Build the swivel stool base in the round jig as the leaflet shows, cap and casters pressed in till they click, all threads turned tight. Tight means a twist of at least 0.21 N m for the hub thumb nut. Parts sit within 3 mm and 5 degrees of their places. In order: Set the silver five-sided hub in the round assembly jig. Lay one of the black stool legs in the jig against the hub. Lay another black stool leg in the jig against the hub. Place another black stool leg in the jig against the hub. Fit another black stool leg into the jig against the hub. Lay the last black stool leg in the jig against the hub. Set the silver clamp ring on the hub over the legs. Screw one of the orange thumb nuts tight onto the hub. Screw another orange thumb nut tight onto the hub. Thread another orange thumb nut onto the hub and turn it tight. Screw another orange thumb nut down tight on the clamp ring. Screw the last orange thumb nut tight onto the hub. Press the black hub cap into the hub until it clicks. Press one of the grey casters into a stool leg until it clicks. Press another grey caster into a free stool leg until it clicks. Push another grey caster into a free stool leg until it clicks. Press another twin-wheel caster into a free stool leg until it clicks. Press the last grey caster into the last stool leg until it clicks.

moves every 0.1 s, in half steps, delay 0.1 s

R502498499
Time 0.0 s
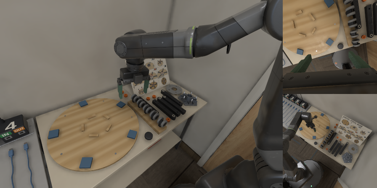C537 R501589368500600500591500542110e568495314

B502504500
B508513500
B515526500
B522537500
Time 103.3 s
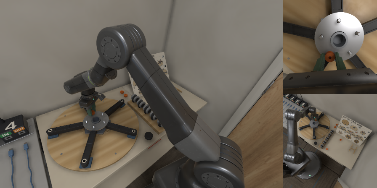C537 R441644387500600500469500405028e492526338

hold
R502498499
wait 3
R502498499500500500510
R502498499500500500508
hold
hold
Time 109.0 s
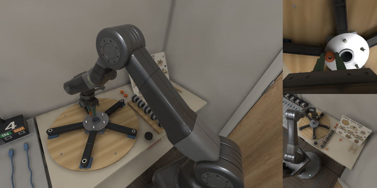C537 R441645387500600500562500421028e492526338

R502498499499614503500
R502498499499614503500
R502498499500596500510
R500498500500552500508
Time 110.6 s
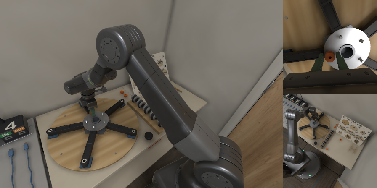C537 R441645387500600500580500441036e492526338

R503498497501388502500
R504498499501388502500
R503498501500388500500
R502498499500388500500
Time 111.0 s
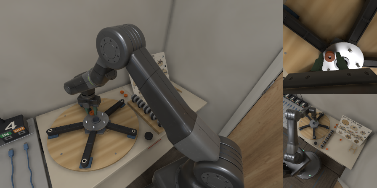C537 R441645387499600500599501510036e492526338

R502498499500388500500
R502498499500388500500
R502498499500388500500
R502498499501388502500
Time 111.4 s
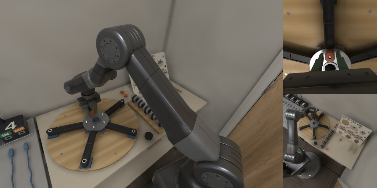C537 R441645387500600499549501587036e492526338

R502498499501388502500
R504498499502388499500
R502498499502388499500
R502498499500388500500
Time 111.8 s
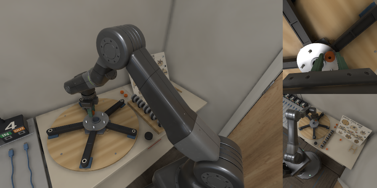C537 R441645387500600500478500598036e492526338

R502498499500388500500
R504498499501388502500
R501498497501388502500
R502498499500388500500
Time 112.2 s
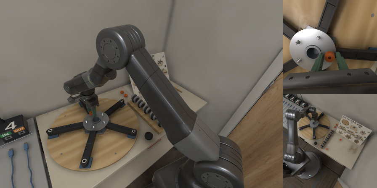C537 R441645387500600500408500539036e492526338

R502498499500388500500
R502498499501388502500
R502498499501404502478
R504498499500448500500
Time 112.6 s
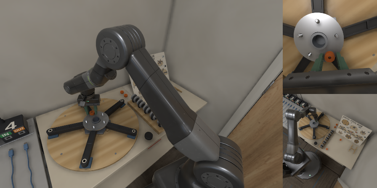C537 R441645387500600500405499468036e492526338

hold
R502498499
hold
hold
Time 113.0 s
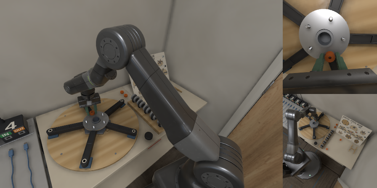C537 R441645387500600499411500455028e492526338

hold
hold
R502498499500546500500
R502498499500594500500
R502498499500610500500
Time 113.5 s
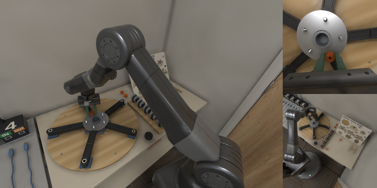C537 R441645387500600499400500498028e492526338

R502498499500612500500
R502498499500612500500
R502498499500612500500
R502498499500612500500
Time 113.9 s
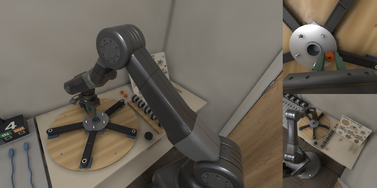C537 R441645387499600500425500566028e492526338

R502498499500612500500
R502498499500612500500
R502498499500612500500
R502498499498612501500
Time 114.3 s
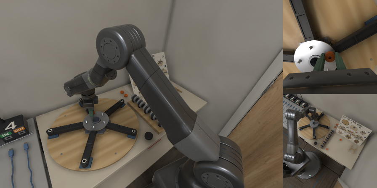C537 R441645387500600500510500600028e492526338

R502498499498612501500
R502498499498614501500
R502498499498614501500
R502498499498612501500
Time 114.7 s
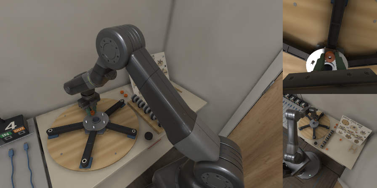C537 R441645387500600501581500558028e492526338

R502498499498612501500
R502498499498612501500
R502498499498612501500
R502498499499612503500
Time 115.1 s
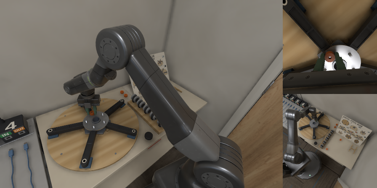C537 R441645387500600500599500489028e492526338

R502498499499612503500
R501498497499612503500
R502498499501614502500
R502498499500614500500
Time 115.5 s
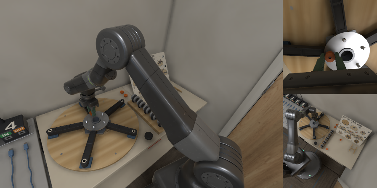C537 R441645387500600500548500412028e492526338

R502498499500612500500
R502498499500612500500
R502498499500604500510
R502498499500564500508
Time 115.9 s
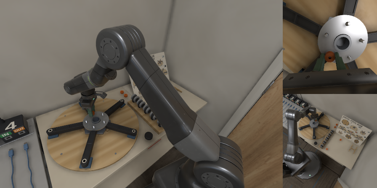C537 R441646387500600500479500402028e492526338

R502498499500524500500
hold
hold
hold
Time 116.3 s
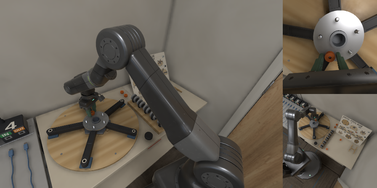C537 R441645387500600500468500405036e492526338

R502498499500490500500
R502498499501452502500
R502498499501410502500
R504498499500390500500
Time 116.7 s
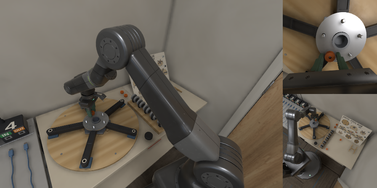C537 R441645387499600500514500401036e492526338

R502498499500386500500
R502498499500386500500
R502498499500388500500
R501498497501388502500
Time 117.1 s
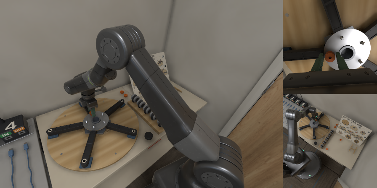C537 R441645387500600500584500445036e492526338

R501498497501386502500
R504498499500386500500
R504498499502386499500
R502498499500386500500
